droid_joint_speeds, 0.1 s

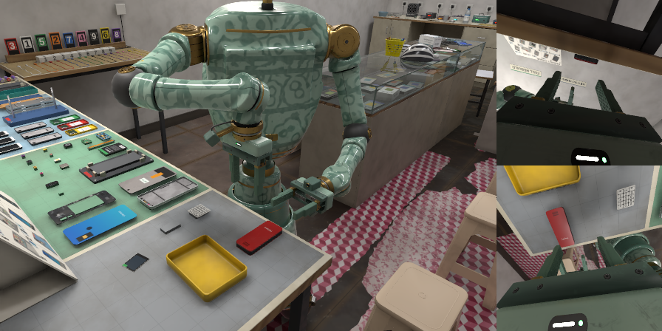R joints 87 31 -81 96 -137 116 81, 496 -133 131, 0 0 -100, -83 -56 0, 66. L joints 17 17 -38 91 -74 25 -100, 482 -29 41, 52 -86 1, 86 52 0, 66. Torso joints 338. Base. Camera 1198 -256 559, -87 16 -47, 17 99 1

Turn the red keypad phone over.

[0.00, 0.00, 0.00, 0.00, 0.00, 0.00, 0.00, 0.40, -0.03, -0.59, 0.23, -0.59, 0.09, -0.05, -0.59, 0.40, 0.000, 0.000, 0.000, 0.00]
